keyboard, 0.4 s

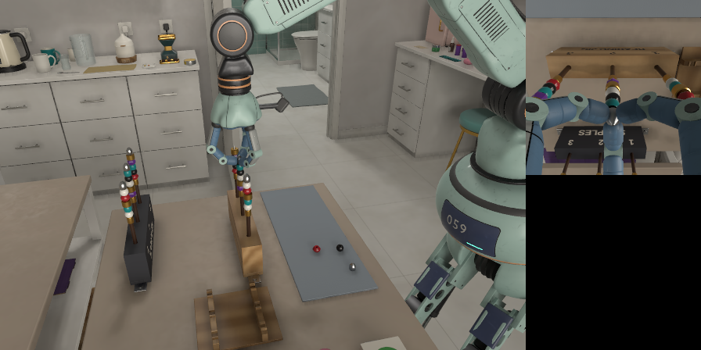R -58 367 720, 0 100 0, -32 0 -95, 7, tips 0 -13 131, 10 6 131, -9 5 131. Base. Camera 562, -1 48 88, 100 3 0

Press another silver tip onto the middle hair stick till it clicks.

> f8 x7
